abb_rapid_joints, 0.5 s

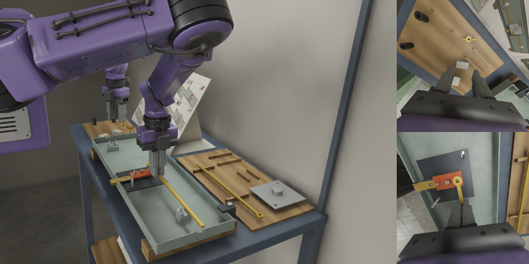R joints 114 28 50 121 77 66 -23, 378 -88 84, 0 -1 -100, 100 -1 0, 7. L joints 126 84 35 118 -71 -85 -90, 403 382 78, 0 0 -100, 53 -85 0, 45. Torso joints 822. Base. Camera 92 -778 483, 47 80 -36, 87 -49 5
T_ROB_R: MoveAbsJ [113.8,27.7,50.2,121.4,77.3,65.8,-22.8], vmax, fine, tool0;
T_ROB_R: g_MoveTo 7.0;
T_ROB_L: MoveAbsJ [125.8,83.5,35.1,118.1,-71.4,-84.9,-89.6], vmax, fine, tool0;
T_ROB_L: g_MoveTo 44.9;
Set_torso [822.4];
Set_base [0.0,0.0,0.0];

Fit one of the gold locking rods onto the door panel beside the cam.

T_ROB_R: MoveAbsJ [112.0,26.8,49.3,120.5,75.8,64.5,-21.4], vmax, fine, tool0;
T_ROB_R: g_MoveTo 0.4;
